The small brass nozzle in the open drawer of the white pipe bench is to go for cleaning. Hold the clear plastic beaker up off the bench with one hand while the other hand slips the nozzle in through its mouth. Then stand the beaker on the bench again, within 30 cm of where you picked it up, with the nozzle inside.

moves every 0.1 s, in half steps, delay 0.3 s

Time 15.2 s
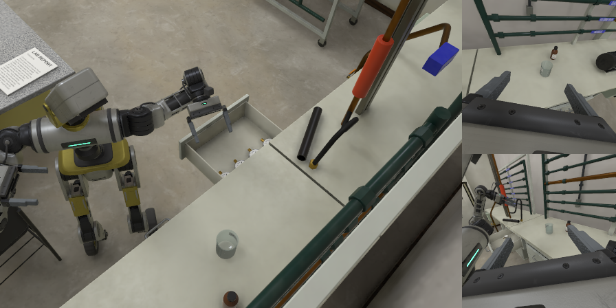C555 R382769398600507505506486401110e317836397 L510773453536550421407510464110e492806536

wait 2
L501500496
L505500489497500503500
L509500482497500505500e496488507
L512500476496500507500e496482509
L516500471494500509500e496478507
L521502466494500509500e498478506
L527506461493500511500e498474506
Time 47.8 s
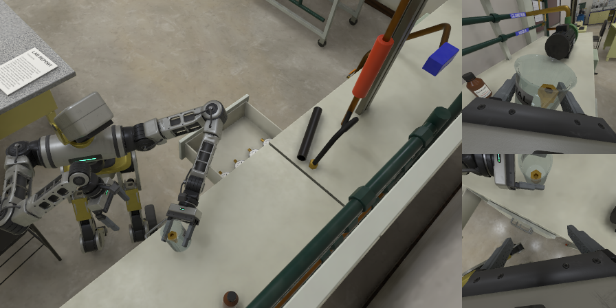C555 R434809396547586483489486402110e352802384 L484822375474521406411532532074e513803497

L584492487504490524500
L581496484504490524500
L564516486503492519500
L539538492501496511500
L517554496499498504500
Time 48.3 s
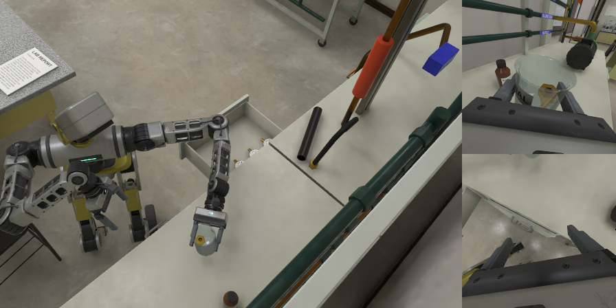C555 R434809396547587483489487402110e352801384 L508820370479520404403508523074e515811494

L507560498499498502500
L502560499
L500556500
L499546502
L500534500
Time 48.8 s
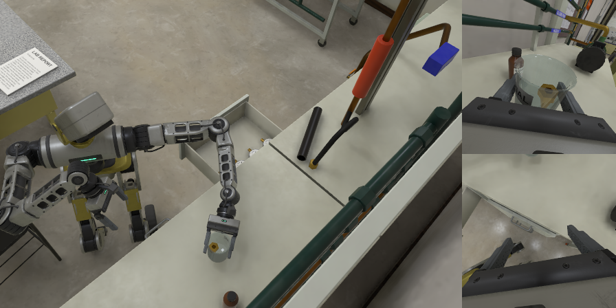C555 R434809396547587483489487402110e352801385 L516832369481520404402500520074e515813492

L498524499
L498518499
L500512500
L500506500500500500536
hold
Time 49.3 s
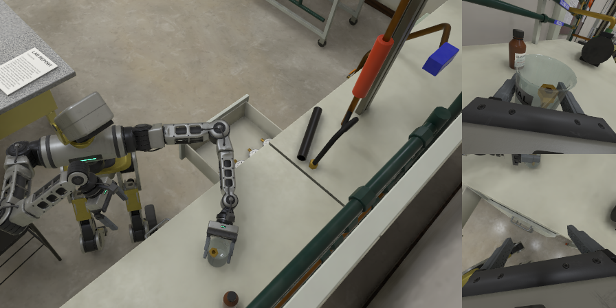C555 R434809396547587483489487402110e352801385 L516843369481520404402500520074e515815491

L500502500
L500498500
hold
hold
L501498504
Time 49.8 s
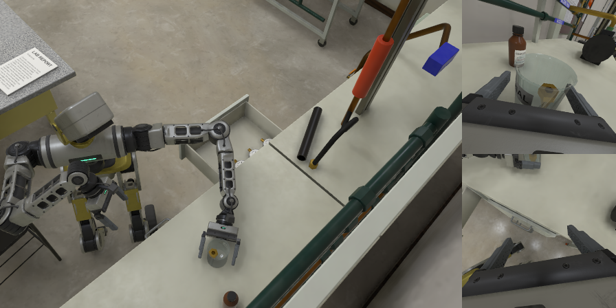C555 R434809396547587483489487402110e352801385 L516844369481520404402500520110e515815490

L505492522
L506488539
L506482547500502500500
L509478552
L513476555500500500500
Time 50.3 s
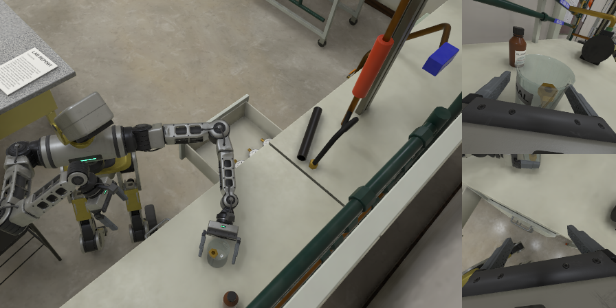C555 R434809396547587483489487402110e352801385 L517842372481520404402500520110e515818496

L512466557
L512454559
L509454552e481532534
L508462539e484532523
L507476522
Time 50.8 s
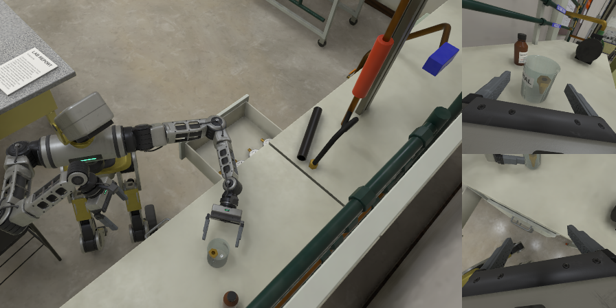C555 R434809396547587483489487402110e352801385 L520835386480520404402501520110e510829510

hold
hold
hold
hold
hold
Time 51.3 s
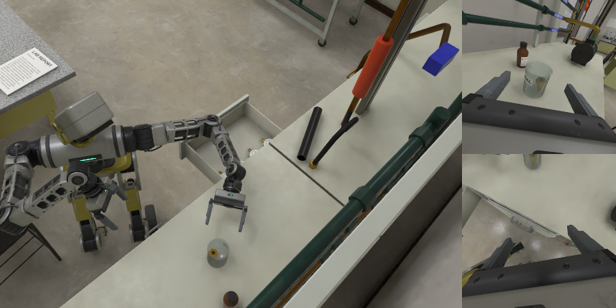C555 R434809396547587483489487402110e352801384 L521828394480520404402501520110e508833513

L499498498
hold
hold
hold
hold
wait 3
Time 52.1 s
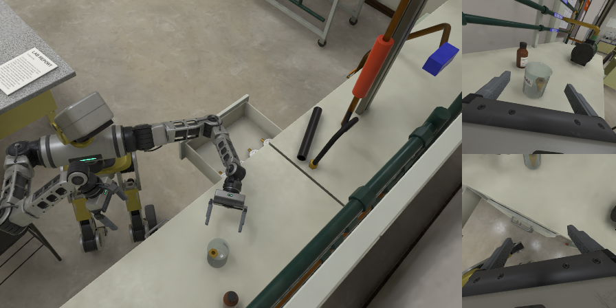C555 R434809396547587483489487402110e352801384 L521828393480520404402501520110e508833512

hold
hold
hold
hold
hold
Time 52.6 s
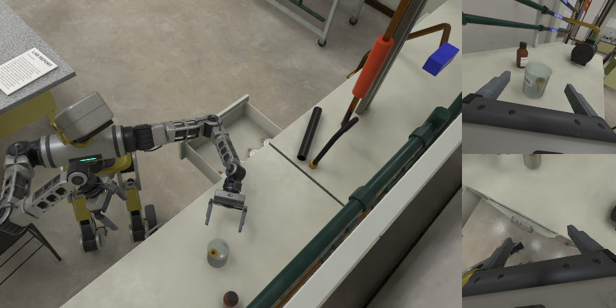C555 R434809396547587483489487402110e352801384 L521828393480520404402501520110e508833512

done
